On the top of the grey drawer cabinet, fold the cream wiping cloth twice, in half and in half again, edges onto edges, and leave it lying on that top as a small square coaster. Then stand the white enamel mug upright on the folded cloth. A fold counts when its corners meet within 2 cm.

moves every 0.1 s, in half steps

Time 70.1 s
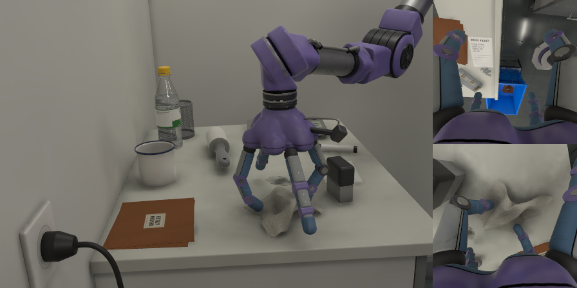C518 R525595454500600499402500482071t500455679i645500658m500545678r355500658 L637553352500600500423500564195t500610679i610500679m500390679r390500679

hold
hold
hold
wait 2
R502502501
hold
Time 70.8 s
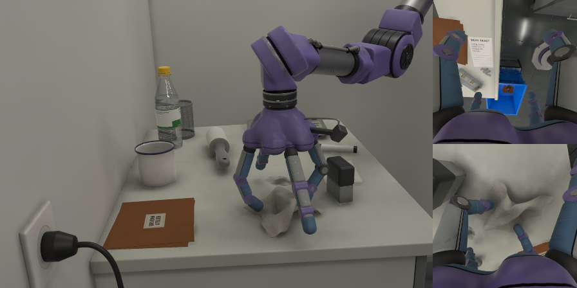C518 R525595454500600499402500482071t500455679i645500658m500545679r355500658 L637553352500600500423500564195t500610679i610500679m500390679r390500679

Rm501501501
R500504500
R499504502t500489501m501512501
R494504504t500474500m501527500
R490504509t500472499m500530499
R490506511t500478498m500525498
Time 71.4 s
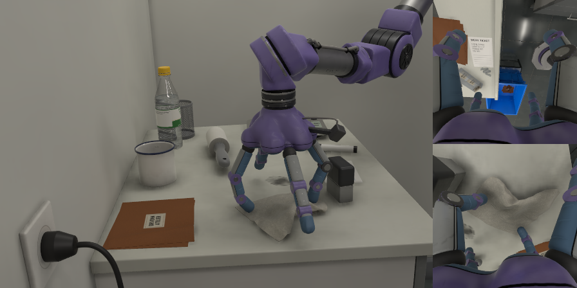C518 R525595454500600499402500482103t500437679i645500658m501560679r355500658 L637553352500600500423500564195t500610679i610500679m500390679r390500679

R490504509t500494499m500516498
R489502507503502499500t500504500m499499500
R488502509t500511501i496500504m499484501r504500503
R488504509t500503501i501500500m499496502r499500499
R490504509t500503501m500495501
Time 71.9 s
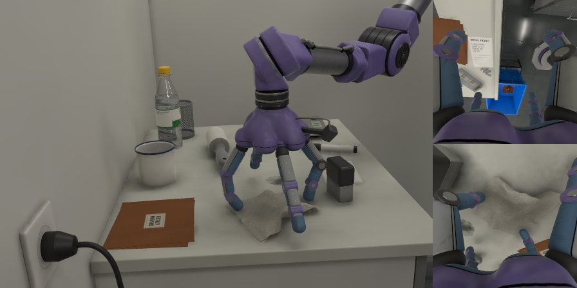C518 R522595456499600500402500482118t500432678i644500659m500569678r357500660 L637553352500600500423500564195t500610679i610500679m500390679r390500679

R490506509t500505500i501500499m499495500r499500499
R490506511t500510499i496500503m499489499r507500506
R490504511501502498500t500511499i492500506m499486499
R490504511i491500507m499491499r508500506
R490504509t500505500i495500504m500495501r508500506
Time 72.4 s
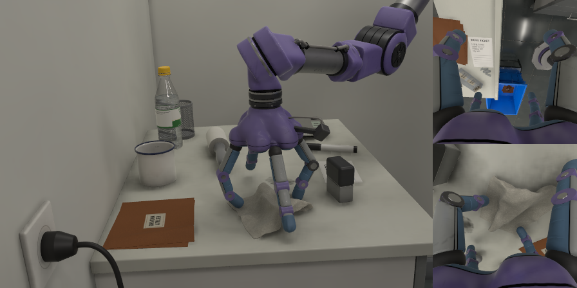C518 R519595459500600500401500483094t500442678i633500668m500555677r362500664 L637553352500600500423500564195t500610679i610500679m500390679r390500679

R488504509t500504500r508500506
R488504509i504500497r508500505
R490504509i505500496m499501501r504500502
Rt500502500i506500495r499500499
Ri507500495r494500496
